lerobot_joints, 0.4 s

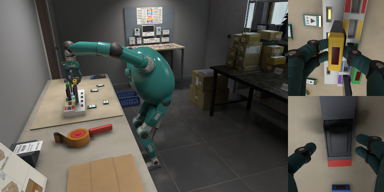R joints 104 61 -66 49 -91 95 -81, 653 -386 69, 1 0 -100, 3 -100 0, 66, tips 0 -42 145, 12 41 147, -12 41 147. L joints 140 68 -105 72 -63 92 28, 588 290 207, 0 0 -100, 100 0 0, 14, tips 0 16 145, 12 -16 146, -12 -16 146. Torso joints 398. Base. Camera 489 1697 637, -24 -89 -38, -96 28 -3
{"right_j1.pos": 103.9, "right_j2.pos": 61.4, "right_j3.pos": -66.1, "right_j4.pos": 48.6, "right_j5.pos": -91.4, "right_j6.pos": 94.7, "right_j7.pos": -80.9, "right_grip.pos": 52, "right_thumb_x.pos": 0.0, "right_thumb_y.pos": -42.0, "right_thumb_z.pos": 145.0, "right_index_x.pos": 11.5, "right_index_y.pos": 40.6, "right_index_z.pos": 146.8, "right_middle_x.pos": -11.5, "right_middle_y.pos": 40.6, "right_middle_z.pos": 146.7, "left_j1.pos": 139.5, "left_j2.pos": 68.4, "left_j3.pos": -105.2, "left_j4.pos": 71.8, "left_j5.pos": -62.8, "left_j6.pos": 92.5, "left_j7.pos": 28.0, "left_grip.pos": 11, "left_thumb_x.pos": 0.0, "left_thumb_y.pos": 15.7, "left_thumb_z.pos": 144.8, "left_index_x.pos": 11.5, "left_index_y.pos": -15.8, "left_index_z.pos": 146.5, "left_middle_x.pos": -11.5, "left_middle_y.pos": -16.0, "left_middle_z.pos": 146.1, "t1.pos": 398.2, "forward.pos": 0.0, "left.pos": 0.0, "turn_left.pos": 0.0}

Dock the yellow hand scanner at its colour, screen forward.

{"right_j1.pos": 103.9, "right_j2.pos": 61.5, "right_j3.pos": -66.1, "right_j4.pos": 48.8, "right_j5.pos": -91.4, "right_j6.pos": 94.7, "right_j7.pos": -80.8, "right_grip.pos": 53, "right_thumb_x.pos": 0.0, "right_thumb_y.pos": -42.3, "right_thumb_z.pos": 145.1, "right_index_x.pos": 11.5, "right_index_y.pos": 40.9, "right_index_z.pos": 146.8, "right_middle_x.pos": -11.5, "right_middle_y.pos": 40.9, "right_middle_z.pos": 146.7, "left_j1.pos": 135.6, "left_j2.pos": 58.9, "left_j3.pos": -104.4, "left_j4.pos": 53.0, "left_j5.pos": -62.2, "left_j6.pos": 96.4, "left_j7.pos": 19.3, "left_grip.pos": 0, "left_thumb_x.pos": 0.0, "left_thumb_y.pos": -13.3, "left_thumb_z.pos": 129.8, "left_index_x.pos": 11.5, "left_index_y.pos": 9.1, "left_index_z.pos": 134.7, "left_middle_x.pos": -11.5, "left_middle_y.pos": 7.0, "left_middle_z.pos": 135.1, "t1.pos": 398.3, "forward.pos": 0.0, "left.pos": 0.1, "turn_left.pos": 0.0}
